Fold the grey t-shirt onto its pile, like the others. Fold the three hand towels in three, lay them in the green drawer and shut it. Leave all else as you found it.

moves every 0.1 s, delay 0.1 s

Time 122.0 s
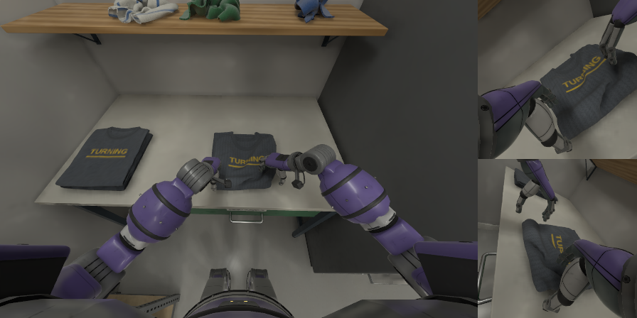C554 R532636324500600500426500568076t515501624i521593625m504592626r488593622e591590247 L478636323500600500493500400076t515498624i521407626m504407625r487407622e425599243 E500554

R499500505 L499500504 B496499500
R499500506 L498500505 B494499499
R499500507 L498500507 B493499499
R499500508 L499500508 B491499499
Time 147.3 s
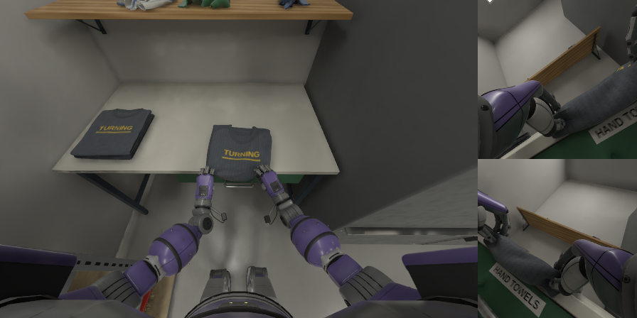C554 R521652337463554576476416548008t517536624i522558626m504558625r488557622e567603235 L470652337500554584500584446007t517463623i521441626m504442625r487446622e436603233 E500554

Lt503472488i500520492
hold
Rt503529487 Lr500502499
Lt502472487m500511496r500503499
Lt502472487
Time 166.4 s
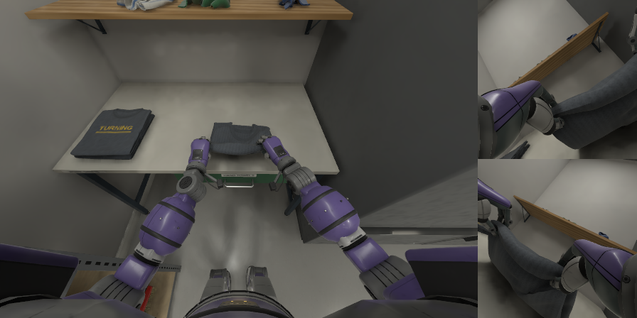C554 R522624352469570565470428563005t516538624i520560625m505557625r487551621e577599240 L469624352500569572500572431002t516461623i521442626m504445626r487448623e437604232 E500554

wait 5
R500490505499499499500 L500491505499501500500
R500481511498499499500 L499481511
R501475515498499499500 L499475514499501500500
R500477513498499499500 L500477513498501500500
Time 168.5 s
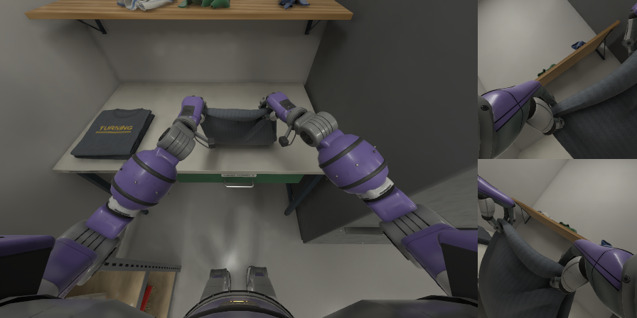C554 R522590365470577556463436568005t516538624i520559625m505556625r487551621e590584263 L468590365504573568496568427002t516461623i521442626m504445626r487448622e420593257 E500554

R501473503498499499500 L500473502499501500500
R500474502498499499500 L499474502499501500500
R500472502499499499500 L499473503499501500500
R500472502499499499500 L499472502499501500500
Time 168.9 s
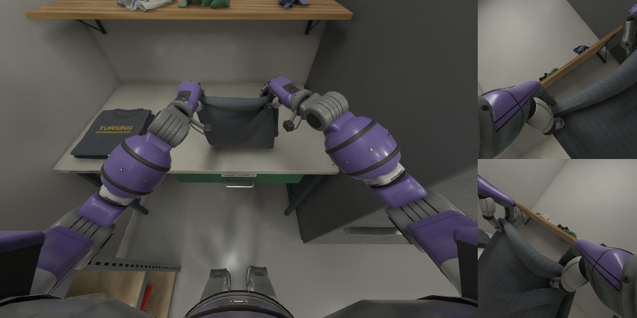C554 R523580366470579553461439569005t516538624i520559625m505556625r487551621e592579268 L468580366505574567495567426002t516461623i521442626m504445626r487448622e418589263 E500554

R501472502498499499500 L500473502499501500500e493486517
R501472502498499499500 L500472502499501500500e494485517
R501472501498499499500 L499472502499501500500
R500472501498499499500 L499471501499501500500
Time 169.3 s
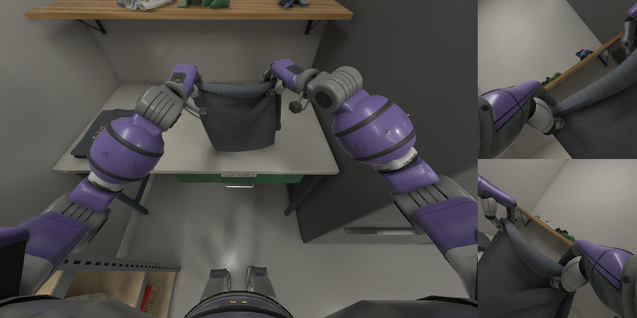C554 R523568366470581551459441570005t516538624i520559625m505556625r487551621e593573274 L468568366506575565494566425002t516461623i521442626m504445626r487448622e416583269 E500554

R500472501498499499500 L499472500499501500500
R500473501499499499500 L499473500499501500500
R500482500499499499500 L499483500
L500494500
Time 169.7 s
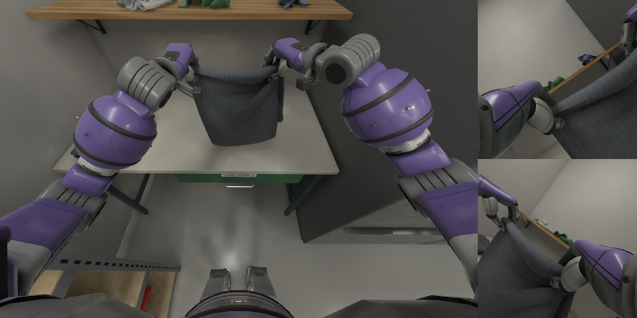C554 R523557367471582549457443570005t516538624i520559625m505556625r487551621e593567279 L468557367507576564493565424002t516461623i521442626m504445626r487448622e415578275 E500554

hold
R501499500
hold
hold
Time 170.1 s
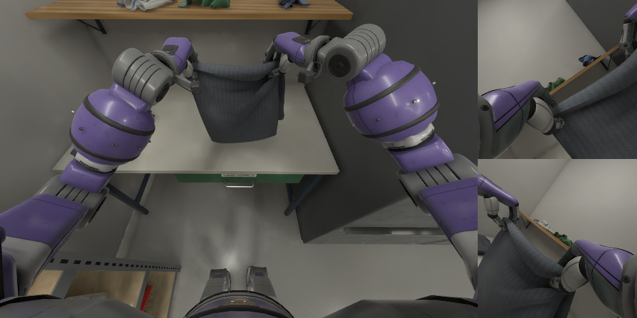C554 R523555367471583548457444571005t516538624i520559625m505556625r487551621e593566280 L468556367507577564492564424002t516461623i521442626m504445626r487448622e415578276 E500554

R500500500
hold
hold
hold
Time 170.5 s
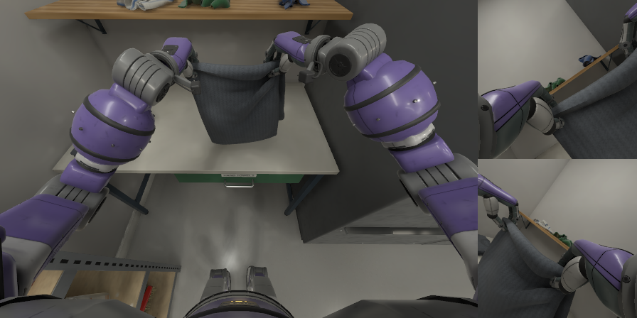C554 R523555367471583548457444571005t516538624i520559625m505556625r487551621e593566280 L468556367507576564493564424002t516461623i521442626m504445626r487448622e415578276 E500554

hold
hold
hold
hold
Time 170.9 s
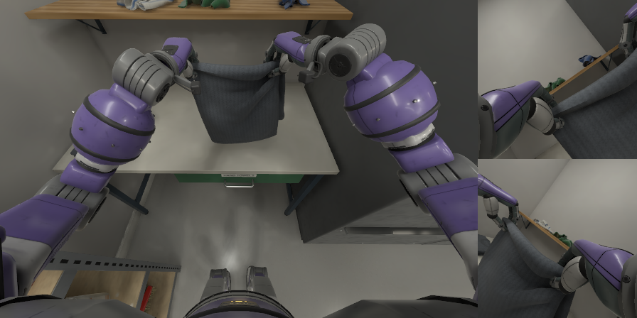C554 R523555367471583548457444571005t516538624i520559625m505556625r487551621e593566280 L468556367507576564493564424002t516461623i521442626m504445626r487448622e415578276 E500554

hold
Le505504499
L500499500e517513498
Le527520497
Le531521496
Le532518496
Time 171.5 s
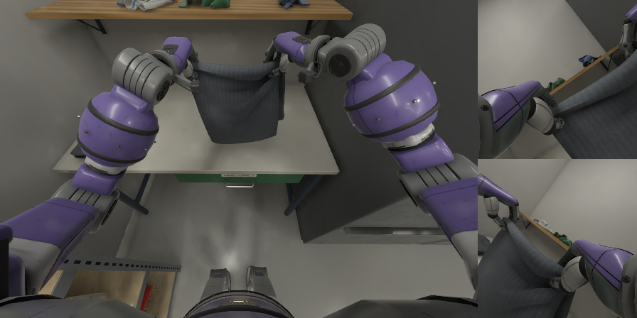C554 R523555367471583548457444571005t516538624i520559625m505556625r487551621e593566280 L468555367507577564492564424002t516461623i521442626m504445626r487448622e421582275 E500554

Le524512497
hold
hold
hold
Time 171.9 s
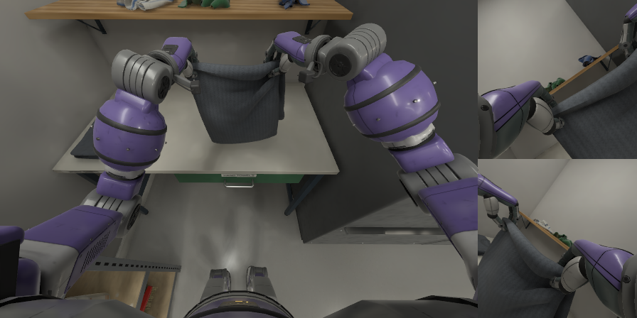C554 R523555367471583548457444571005t516538624i520559625m505556625r487551621e593566280 L468555367507577564492564424002t516461623i521442626m504445626r487448622e430587274 E500554

hold
L500500500
hold
Re488513500
Re476524500
Re470528500
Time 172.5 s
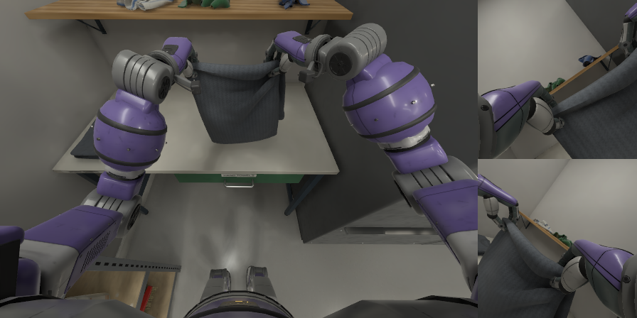C554 R523555366471583548457444570005t516538624i520559625m505556625r487551621e592567280 L468555367507576564492564424002t516461623i521442626m504445626r487448622e430587274 E500554

Re468524500
R500500500e466522500
Re471517500
hold
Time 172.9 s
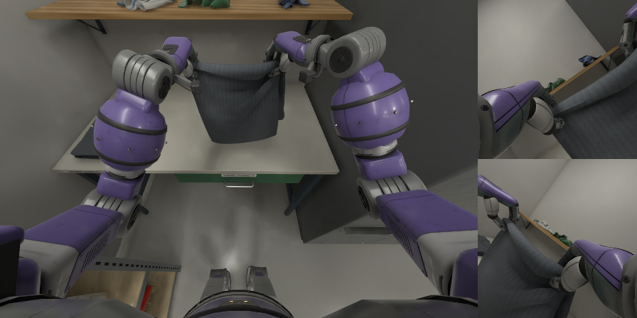C554 R523555367470583548457444570005t516538624i520559625m505556625r487551621e579578280 L468555367507576564493565424002t516461623i521442626m504445626r487448622e430587274 E500554

hold
hold
hold
hold
hold
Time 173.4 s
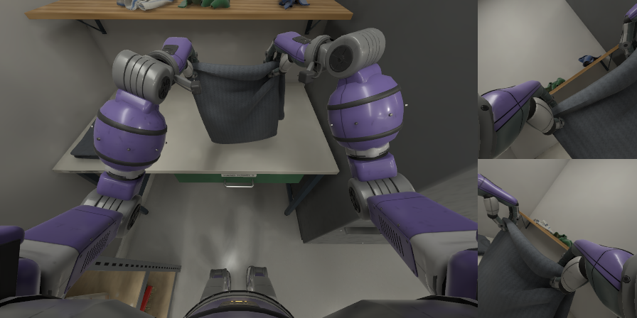C554 R523555367471583548457444571005t516538624i520559625m505556625r487551621e575580280 L468556367507576564493564424002t516461623i521442626m504445626r487448622e430587274 E500554

hold
R500500499 L500500499
R501499493499500499500 L500499493498500501500
R502499486498500499500 L501498486496500501500
R502498482497500498500 L502497482495500501500
R502498481496500498500 L503498482494500500500
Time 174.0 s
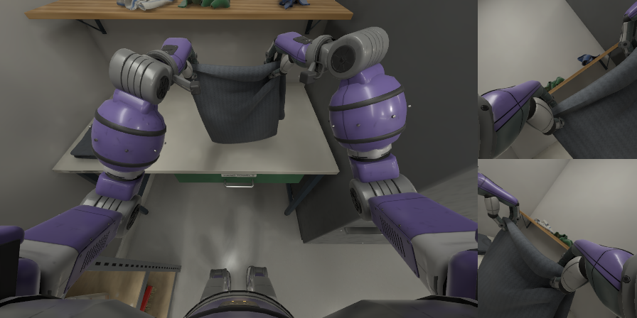C554 R523555364472583547456445571005t516538624i520559625m505556625r487551621e576580279 L468555364506578562492563422002t516461623i521442626m504445626r487449622e430587274 E500554

R502498482496500498500 L503497482494500500500
R502498483497500498500 L502497483495500500500
R502498482497500498500 L502498483495500501500
R502498483497500498500 L502498484495500501500
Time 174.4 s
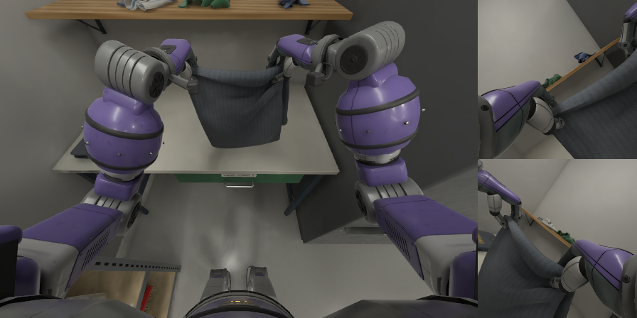C554 R524554356474586543455449574005t516538624i520559625m505556625r487551621e578580278 L469555356506583556492557418002t516461623i521442626m504445626r487449622e430586275 E500554

R502499489 L501499489
L500500495498500500500
R500500500
L500499501
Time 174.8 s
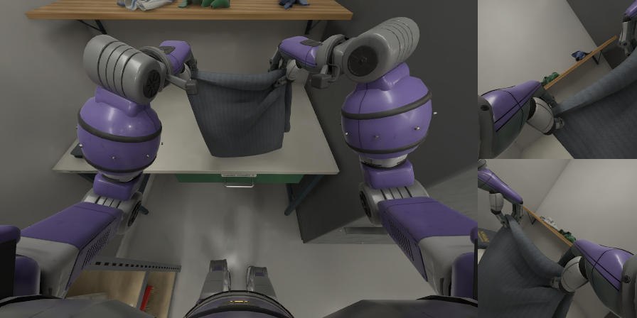C554 R525554352475588541454452575005t517538624i520559625m505556625r487551621e580580277 L469554352505585552491553415002t516461623i521442626m504445626r487449622e431586276 E500554

hold
hold
B505500501
B515501504
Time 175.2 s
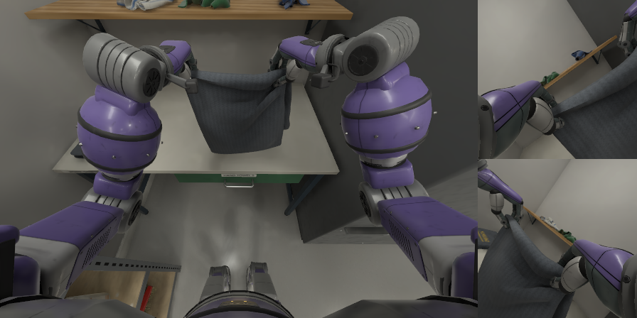C554 R525554352475588541454452575005t517538624i520559625m505556625r487551621e580580277 L469554352505585552491552415002t516461623i521442626m504445626r487449622e431586276 E500554

B529503508
B543504512
B554505514
B561506516
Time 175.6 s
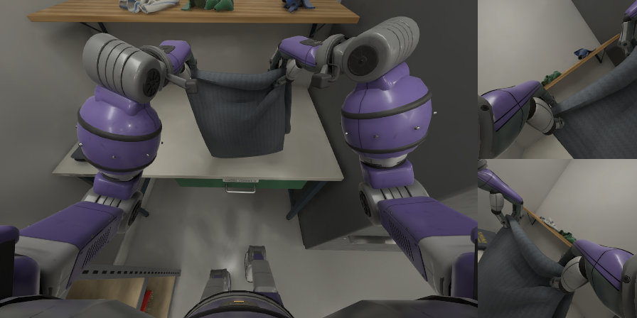C554 R525554352475587542454452575005t517538624i520559625m505556625r487551621e580580278 L469554352505585552491553415002t516461623i521442626m504445626r487449622e431586277 E500554

B564506517
B567506518
L499500500 B565506518
B562506517
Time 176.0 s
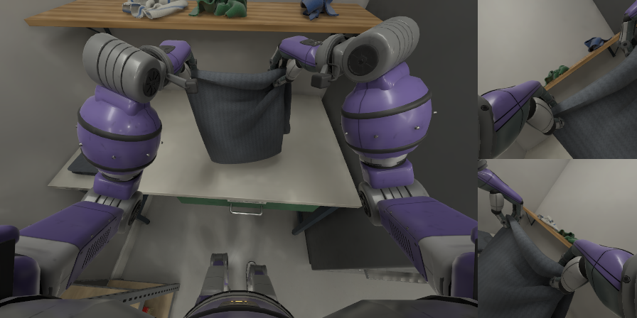C554 R525554352475588541454452575005t517538624i520559625m505556625r487551621e580580277 L469554352505585552491552415002t516461623i521442626m504445626r487449622e431586276 E500554

B555506515
B546504512
R500498496500500500500 B535503509
B521502506
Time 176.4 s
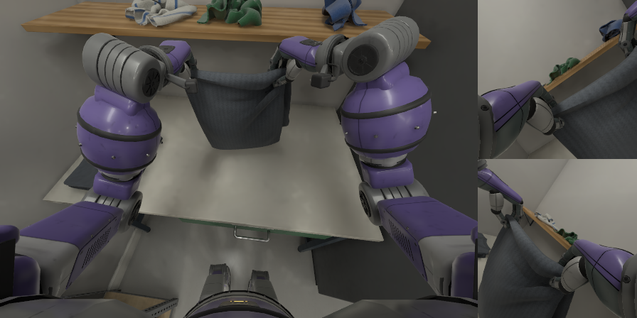C554 R525554352475588541454452575005t517538624i520559625m505556625r487551621e580580277 L469554352505585552491552415002t516461623i521442626m504445626r487449622e431586275 E500554

B509502503
B504504507
B507509516
B515517528
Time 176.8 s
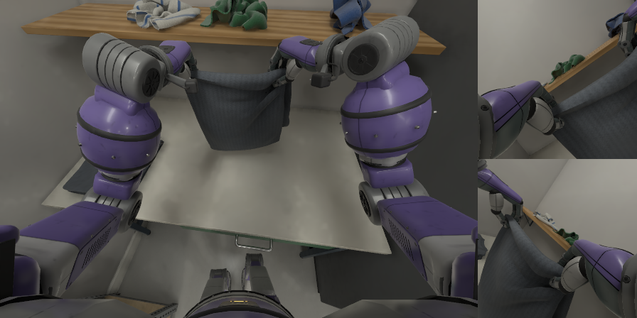C554 R525554352475588541454452575005t517538624i520559625m505556625r487551621e579580278 L469554352505585552491552415002t516461623i521442626m504445626r487449622e431586276 E500554

B521524537
B526530546
B529534553
B530537558
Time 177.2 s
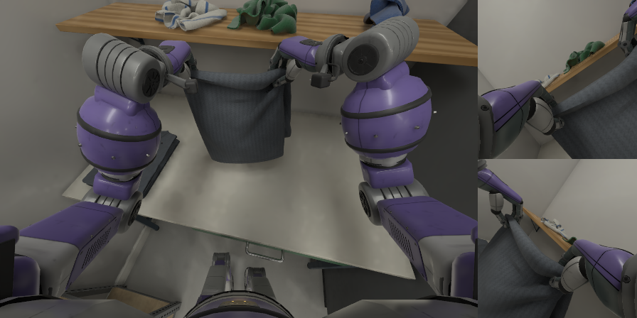C554 R524554352475588541454452575005t517538624i520559625m505556625r487550621e579580277 L469554352505585552491552415002t516461623i521442626m504445626r487449622e430586276 E500554

B531538560
B531538559
B530536557
B527533552
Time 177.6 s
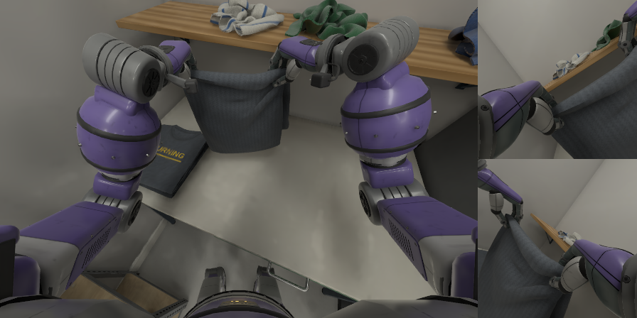C554 R525554352475588541454452575005t518538624i520559625m505556625r487550621e580580277 L469554352505585552491552415002t515461623i521442626m504445626r487449622e431586276 E500554

B523528545
B519523537
B514517527
B509510516
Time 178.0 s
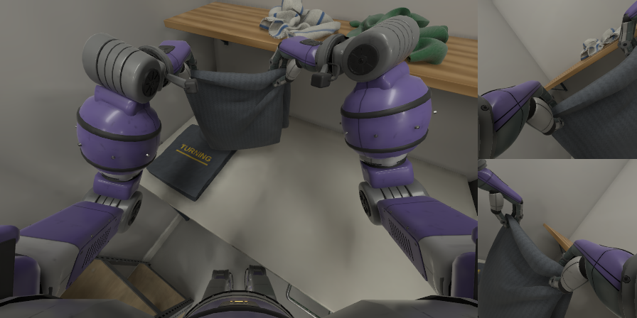C554 R525554352475588541454452575005t518538624i520559625m505556625r487550621e580579277 L469554352505585552491552415002t515461623i521442626m504445626r487449622e431586276 E500554

hold
hold
hold
hold
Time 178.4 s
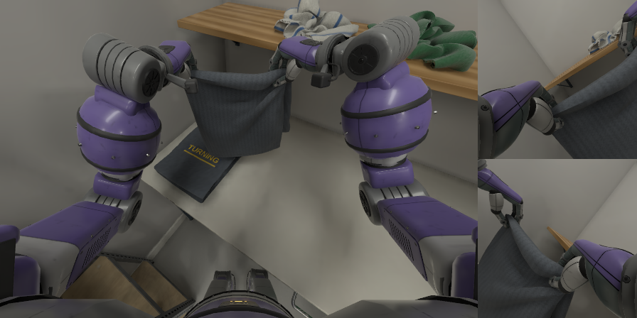C554 R525554352475588541454452575004t519538624i520559625m505555625r487550621e580579277 L469554352505585552491552415002t515461623i521442626m504445626r487449622e431586276 E500554

hold
hold
hold
hold
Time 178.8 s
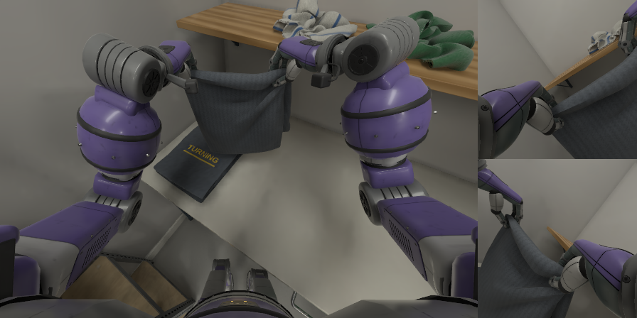C554 R525554352475588541454452575004t519538624i520559625m505555625r487550621e580580277 L469554352505585552491552415002t515461623i521442626m504445626r487449622e431586276 E500554

hold
hold
hold
hold
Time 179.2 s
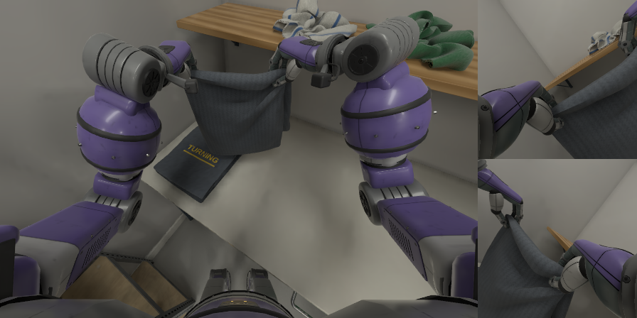C554 R525554352475588541454452575004t519538624i520559625m505555625r487550621e580580277 L469554352505585552491552415002t515461623i521442626m504445626r487449622e431586276 E500554

hold
hold
hold
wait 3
R496500503500502500500 L496500507501501500500
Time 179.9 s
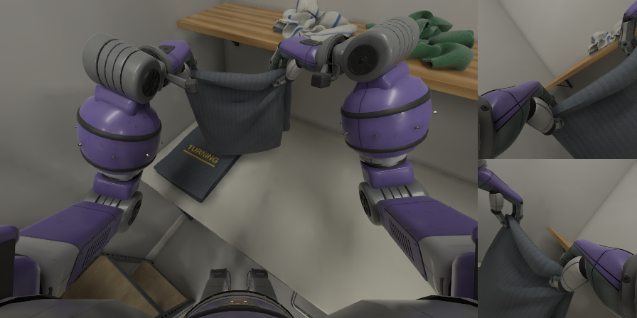C554 R525554352475588541454452575004t519538624i520559625m505555625r487550621e580580277 L469554352505585552491552415002t515461623i521442626m504445626r487449622e431586276 E500554

R492500506501503500500 L492500514501503500500
R489500508501504500500 L490500518501503499500
R490500508501504500500 L490500517502503499500
R491499507501504500500 L491500517502503500500
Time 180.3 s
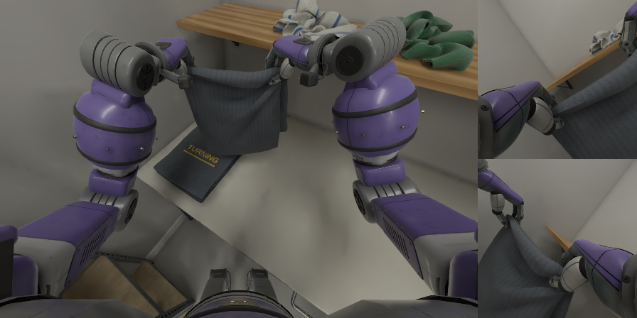C554 R522554354477587543458451576004t519538624i520559625m505555625r487550621e577580279 L467554357508585553489553416002t515461623i521442626m504445626r487449622e429585276 E500554

R492499507501504501500 L491500517502503500500
R491499508501504501500 L492499517502504499500
R490501508500504500500 L491500517502504499500
R490500508500505500500 L491500518502503500500
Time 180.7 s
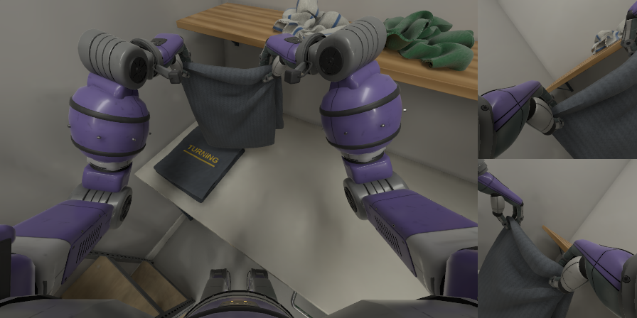C554 R518554358479587545462450578004t519538624i520559625m505556625r487550621e573580281 L463554364511583555485556418002t515461623i521442626m504445626r487449622e426583277 E500554

R491500508501504500500 L492500517502503500500
R492499508501504500500 L493499517502503499500
R492500508501504500500 L493500517501503499500
R491500508501505500500 L493500518501503499500
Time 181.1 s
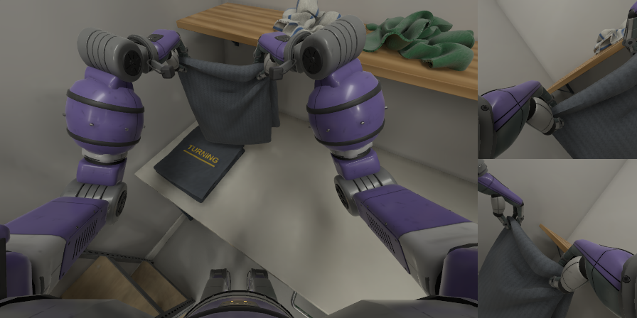C554 R514554361481587547467450580004t518538624i520559625m505556625r487550621e568579283 L460554372514582556481557420002t515461623i521442626m504445626r487449622e424581278 E500554

R491500508501504500500 L493500517502503500500
R491500508501504501500 L493500517502503500500
R491499508501504501500 L493500517502504500500
R492500508501504500500 L494499517502504499500
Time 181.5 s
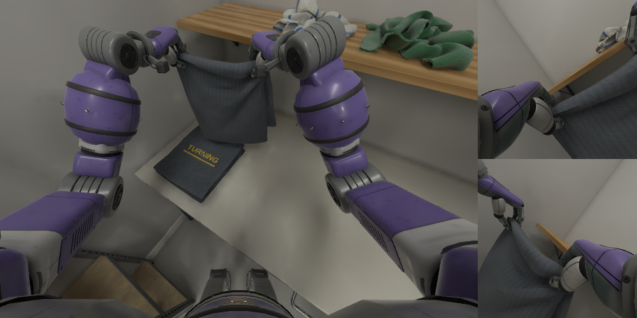C554 R511554365483586549472449581004t518538624i520559625m505556625r487550621e564579285 L457554379516581556478559422002t515461623i521442626m504445626r487449622e423578280 E500554

R492500508501504500500e495495506 L494500517502503499500
R492501508501505500500e498493506 L495500517502502499500
R492500508501505500500e498493506 L495501517501502500500
R491500508501505500500e496494506 L495500517501502500500
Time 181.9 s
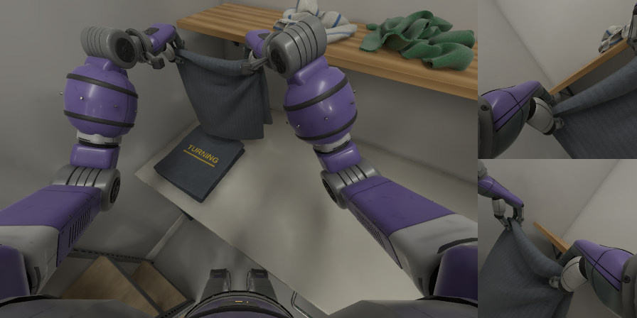C554 R507554368487585551478448582004t518538624i520559625m505556625r487550621e561578287 L455554386520579557475561425002t516461623i521442626m504445626r487449622e422575283 E500554

R491502509501505500500e496495506 L495502517501502500500
R492502509501505500500e496495505 L496502518502502499500
R492502508501505501500e496494505 L496503517
R492503508501505501500e496494505 L496503517501502500500
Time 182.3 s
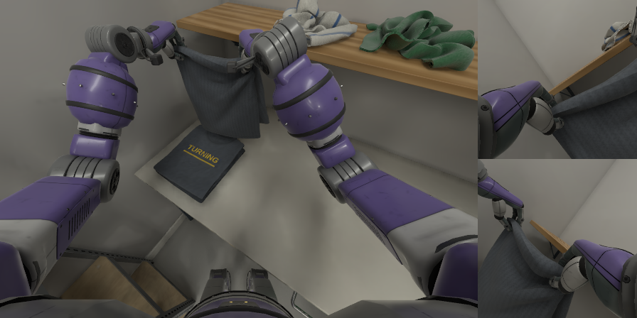C554 R504555372490585552483447583004t518538624i520559625m505556625r487550621e559575290 L453555393522578558473562426002t516461623i521442626m504445626r487449622e423572286 E500554

R492504508501505500500e495495505 L496505517501502500500
R492504508501505500500e495495505 L496503518501502500500
R492504509501505500500e495494505 L496504518501502500500
R493505509501505500500e494494505 L497504518501502499500
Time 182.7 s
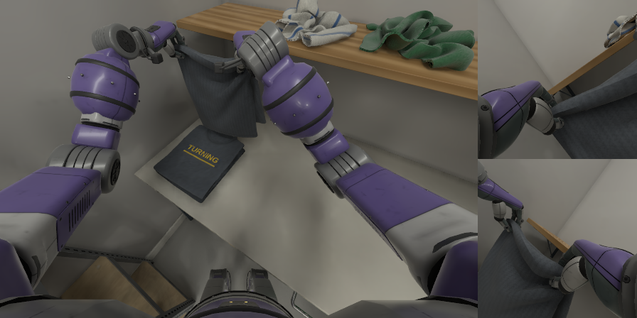C554 R501556375493584554490445583004t518538624i520559625m505556625r487550621e557573292 L452557401524578558471563428002t516461623i521442626m504445626r487449622e424568290 E500554

R493505509501505500500e494494504 L497505517502502499500
R493505509501505500500e494494505 L498505517
R493504508501505500500e494494505 L498504516501501500500
R496503505501503500500e496496503 L499503510
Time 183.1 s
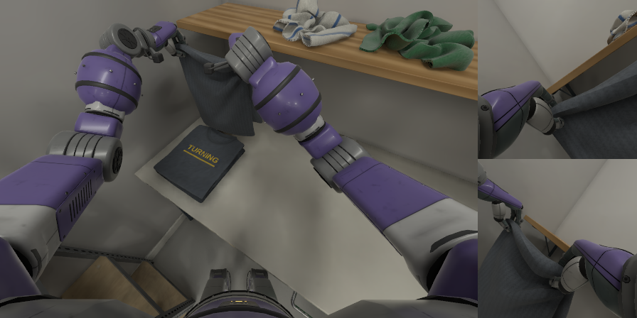C554 R498559379497583556496444583005t518538624i520559625m505556625r487550621e555570294 L451559408526577559470564430002t516461623i521442626m504445626r487449622e426563294 E500554

hold
R500499500
L500501500
hold
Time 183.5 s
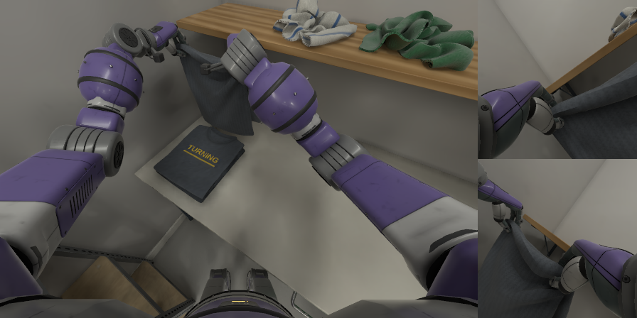C554 R497559380498583556497444583005t518538624i520559625m505556625r487550621e554569295 L451559410526577559469564430002t516461623i521442626m504445626r487449622e427561295 E500554

hold
hold
hold
R501500499 L500499499
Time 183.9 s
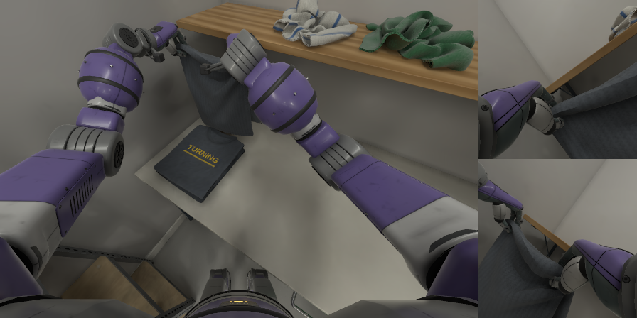C554 R497559380498583556497444583005t518538624i520559625m505556625r487550621e554569295 L451559410526577559469564430002t516461623i521442626m504445626r487449622e428561295 E500554

R501500499
R501500499
hold
hold
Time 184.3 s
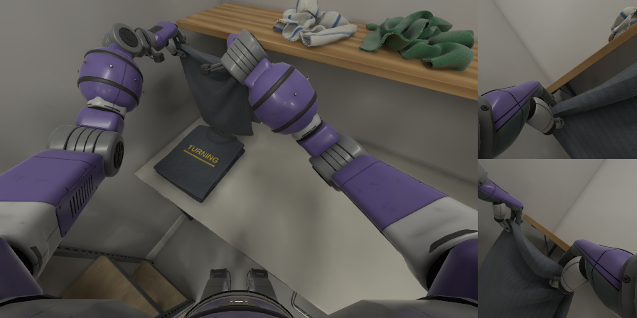C554 R497559380498583556497444583005t518538624i520559625m505556625r487550621e554569294 L451559410526577559469564430002t516461623i521442626m504445626r487449622e428561295 E500554

hold
hold
hold
hold
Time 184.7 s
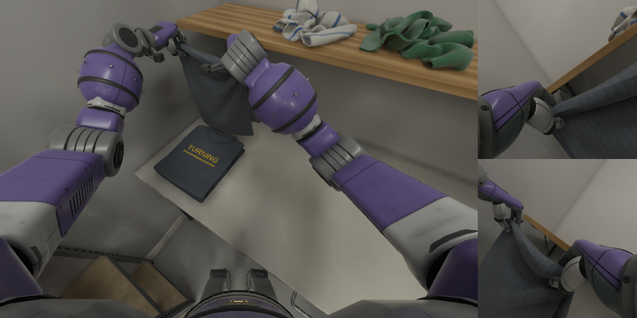C554 R497559380498583556497444583005t518538624i520559625m505556625r487550621e554569294 L451559410526577559469564430002t516461623i521442626m504445626r487449622e428561295 E500554

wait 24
R497501496 L497501496
R493503492499500500500 L493503493
R490504490 L490504491499500501500
R491504490498500500500 L491504490
R492506490 L492506490498500501500
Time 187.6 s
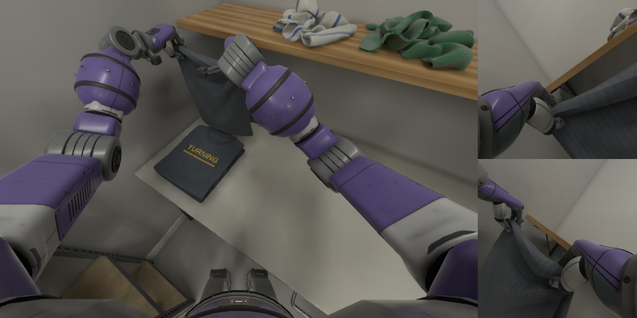C554 R495560378498583556497444583005t518538624i520559625m505556625r487550621e553570294 L449560407526577558469564429002t516461623i521442626m504445626r487449622e425563293 E500554

R494508490497500500500 L494508490497500501500
R494510490497501500500 L494509490497500501500
R494510490497500500500 L494511490497500501500
R494511489497500500500 L494512490
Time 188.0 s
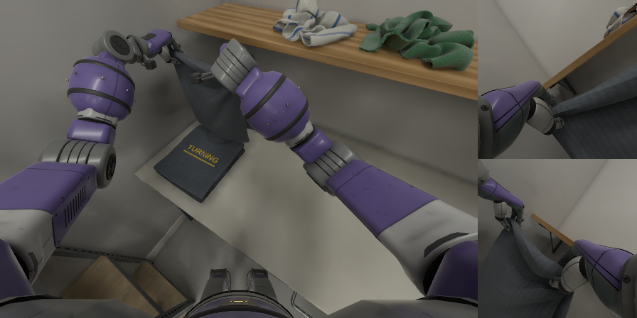C554 R492563373498585553497447585005t518538624i520559625m505556625r487550621e551572293 L446563403524579556468561427002t516461623i521442626m504445626r487449622e422565290 E500554

R494511489497500500500 L494511490498500501500
R494513489497500499500 L494512489497500501500
R494512490497500499500 L494512489497500501500
R494512490497500500500 L494513489497500501500
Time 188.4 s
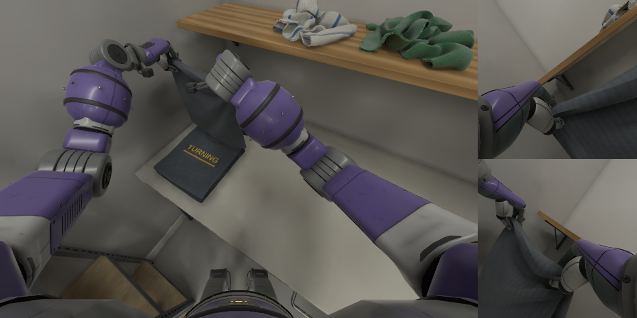C554 R490568369498587549497451587005t518538624i520559625m505556625r487550621e549575291 L443568399523582553467558425002t516461623i521442626m504445626r487449622e420568287 E500554

R494512489497500500500 L493512490497500502500
R494513489497500500500 L494512490497500502500
R494512489497500500500 L494512490497500501500
R494513489497499500500 L494513489497500501500
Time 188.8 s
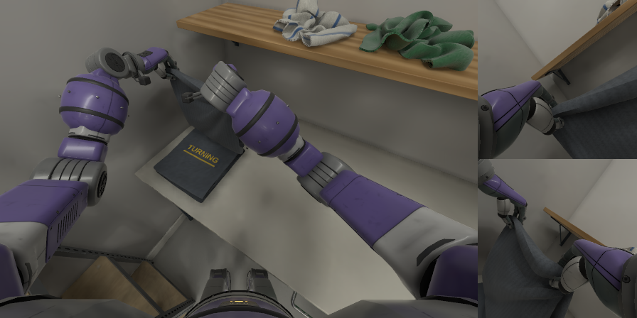C554 R487573365498589546497454589005t518538624i520559625m505556625r487550621e548577289 L441573394521584550466554423002t516461623i521442626m504445626r487449622e417571283 E500554

R494512489t501529486e501504496 L494512489497501501500
R495513489498499499500 L494513489497501501500
R495513489497500500500 L494513490497500501500
R494514489496500500500 L494514489497500501500
